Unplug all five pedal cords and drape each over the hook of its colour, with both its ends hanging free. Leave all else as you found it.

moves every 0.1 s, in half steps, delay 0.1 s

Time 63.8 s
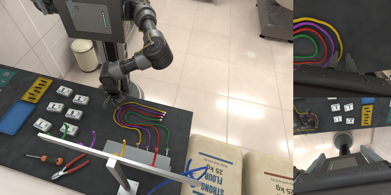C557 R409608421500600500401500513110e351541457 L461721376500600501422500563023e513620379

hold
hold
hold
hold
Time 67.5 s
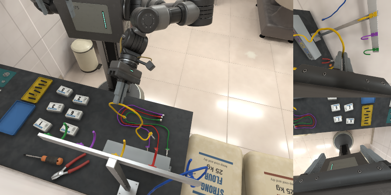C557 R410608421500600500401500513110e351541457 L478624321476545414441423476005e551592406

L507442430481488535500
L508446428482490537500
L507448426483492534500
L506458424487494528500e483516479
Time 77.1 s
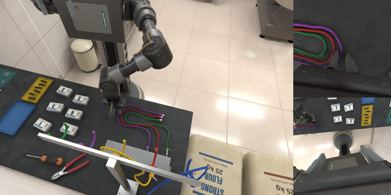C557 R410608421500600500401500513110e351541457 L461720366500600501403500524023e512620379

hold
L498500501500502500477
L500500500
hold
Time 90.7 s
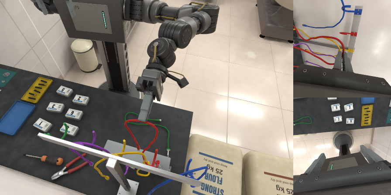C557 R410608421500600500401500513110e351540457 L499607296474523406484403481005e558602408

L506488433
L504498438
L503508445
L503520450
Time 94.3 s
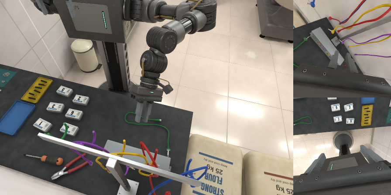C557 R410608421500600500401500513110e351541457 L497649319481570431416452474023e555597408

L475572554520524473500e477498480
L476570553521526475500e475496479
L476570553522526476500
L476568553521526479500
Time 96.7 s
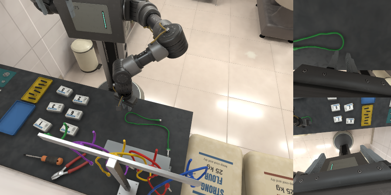C557 R409608421500600500401500513110e351541457 L477710367500600500412500548023e526610385

L497510493500502500500
L493520486
L491538480500504500500
L491548476500504500500
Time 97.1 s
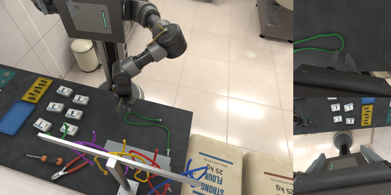C557 R410608421500600500401500513110e351541457 L476712366500600500413500548023e525610384

L494542483
L497528493
L498514501
hold
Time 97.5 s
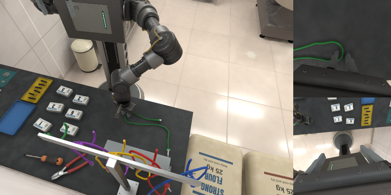C557 R410608421500600500401500513110e351541457 L475720362500600500413500550023e521616382

hold
hold
L500500500500500500477
hold
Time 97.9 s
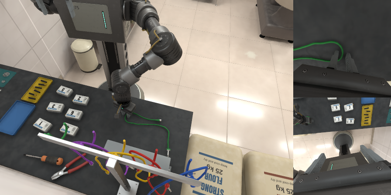C557 R410608421500600500401500513110e351541457 L475721363500600500413500550023e521617382

hold
hold
hold
hold
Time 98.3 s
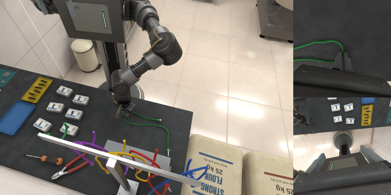C557 R410608421500600500401500513110e351541457 L475721363500600500413500550005e521617382

hold
hold
L499484498496496502500
L499466498490492502500
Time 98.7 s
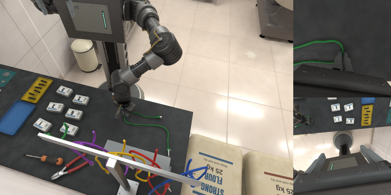C557 R410608421500600500401500513110e351541457 L475721363500600500413500550005e521617382

L497438493483484506500
L492416488476478509500
L487404482472474511500e527440525
L484400476470474512500e521438526
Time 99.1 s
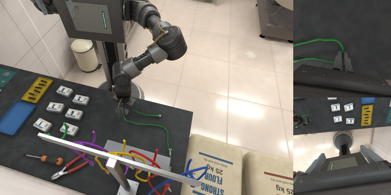C557 R410608421500600500401500513110e351541457 L474710361497599489409501541005e527610385

L481400474471474514500e516442525
L482400471472474515500e516446525
L483400473473476517500
L484400475473476517500
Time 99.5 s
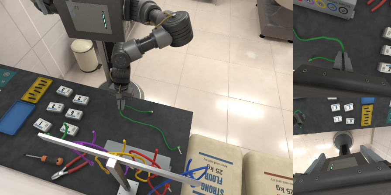C557 R409608421500600500401500513110e351541457 L470690356491594468403499523005e530599390

L484400475474476519500
L482398475474476521500
L482398475473478522500e507454528
L482400475473480522500e503454530
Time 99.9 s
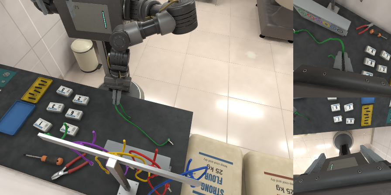C557 R410608421500600500401500513110e351540457 L467669351486585449401488508005e533590395

L482398475474480524500e502458528
L484398475474480525500e503464525
L483398473475480527500e502468523
L482402471475482527500e500472520
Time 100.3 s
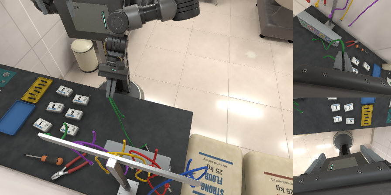C557 R410608421500600500401500513110e351541457 L463649346481571432404472497005e534581401

L480406467475484527500e498478514
L478408462473486528500e495484509
L477416456474486530500e493492503
L476418449475486532500e490496498
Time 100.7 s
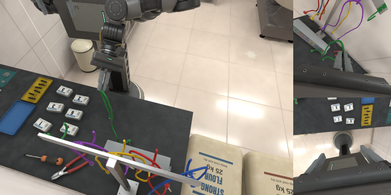C557 R410608421500600500401500513110e351541457 L459630340477555419412453493005e533576404

L474424444475488532500e489504490
L472430440475490532500e488512484
L468434433475492532500e487520477
L467438429475494532500e485526472
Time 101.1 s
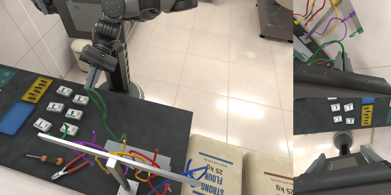C557 R410608421500600500401500513110e351541457 L454614328475535410426433495005e531577403

L465444421475494532500e482532466
L465452417477496531500e479538466
L466462419481498525500e476536467
L470474423486500518500e470530470
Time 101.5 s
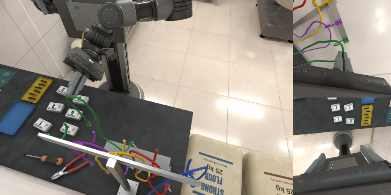C557 R410608421500600500401500513110e351541457 L447602313474515405442418503005e527582396

L475486432491500509500e468522475
L478496440e467518478
L480508448e468516480
L482522453e471520481
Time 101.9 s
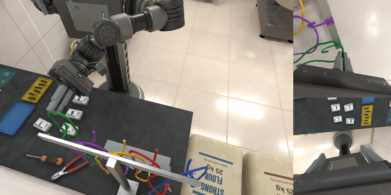C557 R410608421500600500401500513110e351541457 L442599298474506404449414508005e520587391

L487542468e483526482
L496558486e498530486
L499566498e506530489
L501564502e506530490
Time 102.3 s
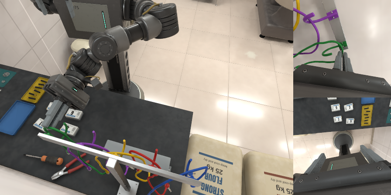C557 R409608421500600500401500513110e351540457 L439606292473506404449414509005e516592388

L501552502e502524490
L500536500
L498518501
hold
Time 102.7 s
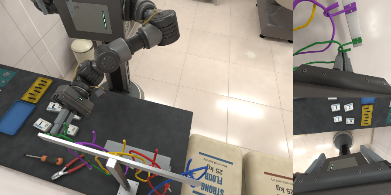C557 R410608421500600500401500513110e351541457 L439617292473506404449414509005e517596386

hold
hold
hold
L498502501501500502521
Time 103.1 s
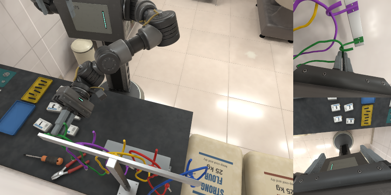C557 R410608421500600500401500513110e351541457 L439617292473506404449414509005e517597386

hold
hold
hold
hold
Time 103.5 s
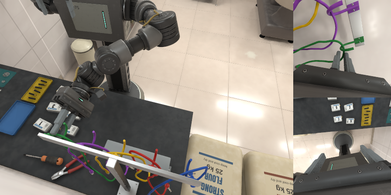C557 R410608421500600500401500513110e351541457 L439618292473506404450414509019e517597386

hold
hold
L503498507
L507498519
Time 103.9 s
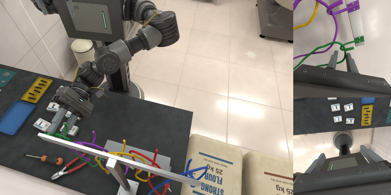C557 R410608421500600500401500513110e351541457 L439618292473506404450414509026e517597386

L512500545
L520502575500500500540
L531502594500500500540e554486525
L541504602500500500540e559484532
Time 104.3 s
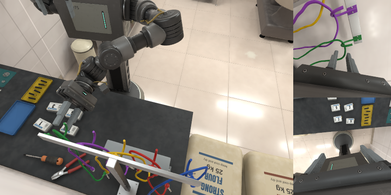C557 R409608421500600500401500513110e351541457 L441618300473506404450414509027e522596388

L544506594500500500540e557490531
L544508579500500500540e550496527
L537506555500500500540
L525506535
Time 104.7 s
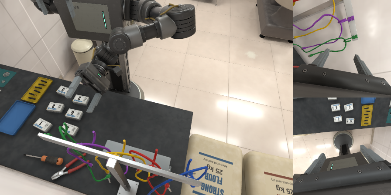C557 R410608421500600500401500513110e351541457 L450619319473506404450414509085e534594393

L513504518
hold
hold
L500500500
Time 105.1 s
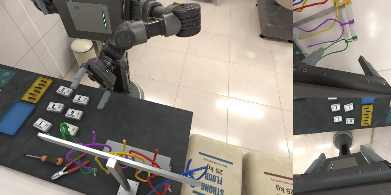C557 R410608421500600500401500513110e351540457 L454620324473506404450414509110e538594396

hold
hold
hold
hold
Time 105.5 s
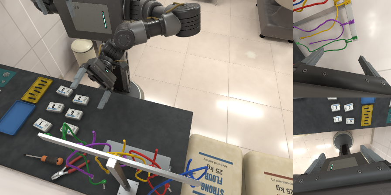C557 R410608421500600500401500513110e351540457 L454620324473506404450414509110e538594396

hold
hold
hold
hold
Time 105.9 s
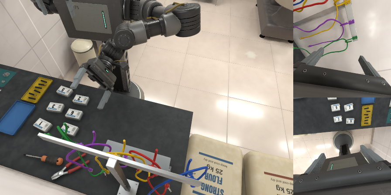C557 R409608421500600500401500513110e351540457 L454620324473506404450414509110e538594396

hold
hold
hold
hold
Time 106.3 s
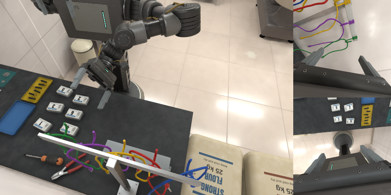C557 R410608421500600500401500513110e351540457 L454620324473506404450414509110e538594396

hold
hold
hold
hold
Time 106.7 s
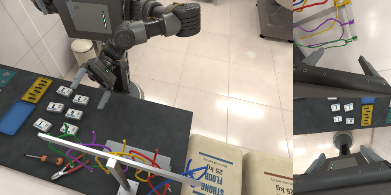C557 R410608421500600500401500513110e351540457 L454620324473506404450414509110e538594396

hold
hold
hold
hold
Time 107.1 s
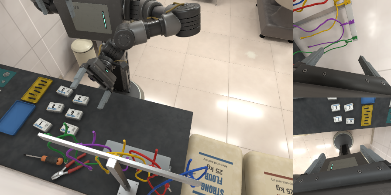C557 R410608421500600500401500513110e351540457 L454620324473506404450414509110e538594396

hold
hold
hold
hold
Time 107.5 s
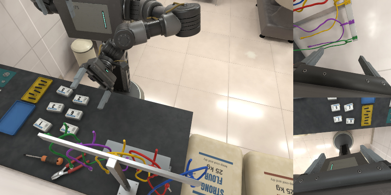C557 R410608421500600500401500513110e351540457 L454620324473506404450414509110e538594396

hold
hold
hold
hold
